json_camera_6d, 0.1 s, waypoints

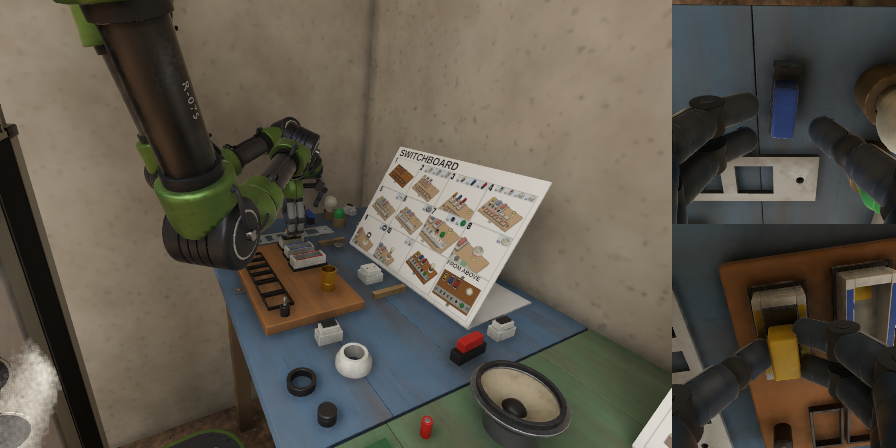R -114 15 887, -2 95 32, 41 30 -86, 10, tips 0 -14 145, 12 13 146, -12 14 146. L -87 -67 1107, -3 93 36, 93 -11 36, 29, tips 0 23 145, 12 -23 146, -12 -23 147. Base. Camera 1226, 3 -93 -36
{"right": {"position": [-0.114, 0.015, 0.887], "rotation": [0.910, -0.116, 0.398, 0.414, 0.304, -0.858], "gripper": 0.010, "thumb": [0.000, -0.014, 0.145], "index": [0.012, 0.013, 0.146], "middle": [-0.012, 0.014, 0.146]}, "left": {"position": [-0.087, -0.067, 1.107], "rotation": [-0.372, -0.345, 0.862, 0.928, -0.111, 0.356], "gripper": 0.029, "thumb": [0.000, 0.023, 0.145], "index": [0.012, -0.023, 0.146], "middle": [-0.012, -0.023, 0.147]}, "base": [0.000, 0.000, 0.000]}

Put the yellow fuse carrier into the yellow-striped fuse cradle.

{"right": {"position": [-0.114, 0.018, 0.887], "rotation": [0.914, -0.110, 0.390, 0.405, 0.291, -0.867], "gripper": 0.016, "thumb": [0.000, -0.017, 0.145], "index": [0.012, 0.017, 0.146], "middle": [-0.012, 0.018, 0.146]}, "left": {"position": [-0.087, -0.067, 1.108], "rotation": [-0.362, -0.345, 0.866, 0.932, -0.105, 0.348], "gripper": 0.028, "thumb": [0.000, 0.024, 0.145], "index": [0.012, -0.022, 0.146], "middle": [-0.012, -0.023, 0.147]}, "base": [0.001, 0.000, -0.001]}
